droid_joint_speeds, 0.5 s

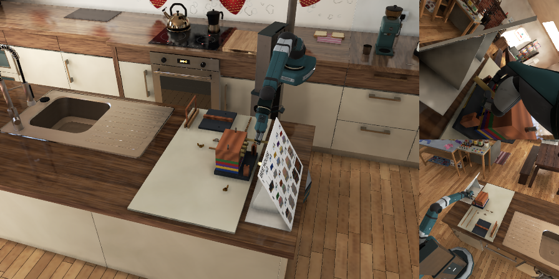R joints 79 55 64 16 -6, 218 -756 134, -3 -17 -98, 27 -95 16, 1, tips 18 35 106, 19 56 108, 6 45 63. Torso joints 718. Base. Camera 844 -2084 1227, -45 67 -59, 83 55 -2

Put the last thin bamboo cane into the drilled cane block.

[0.01, 0.01, -0.02, 0.01, 0.00, 1.00, 0.000, 0.000, 0.000, 0.000, 0.000, 0.000, 0.000, 0.000, 0.000, 0.000, 0.000, 0.000, 0.000]
